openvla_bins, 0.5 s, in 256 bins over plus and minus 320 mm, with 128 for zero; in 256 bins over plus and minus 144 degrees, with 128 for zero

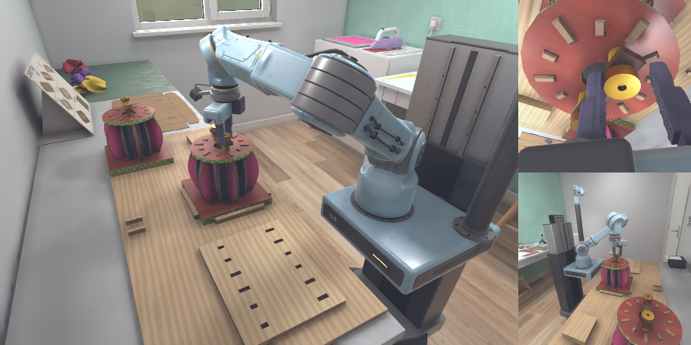R -78 -97 780, 1 85 52, -33 50 -80, 35. Base. Camera 540, 0 -85 -53

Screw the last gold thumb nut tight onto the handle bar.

124 127 129 128 95 108 122 128 128 128
